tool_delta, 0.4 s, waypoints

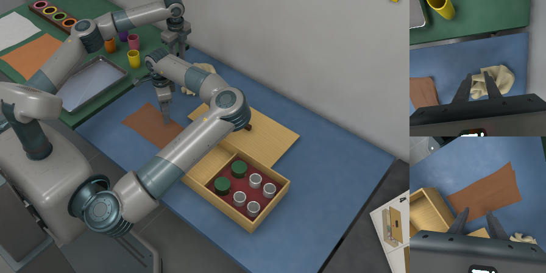R -156 1063 991, 0 100 0, -25 0 97, 53. L -120 1056 1298, 0 100 0, 65 0 76, 36. Base. Camera 1153, -1 77 64, 100 1 0

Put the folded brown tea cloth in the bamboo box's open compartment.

R530518501499500452503 L501500500500500499500 B500500500
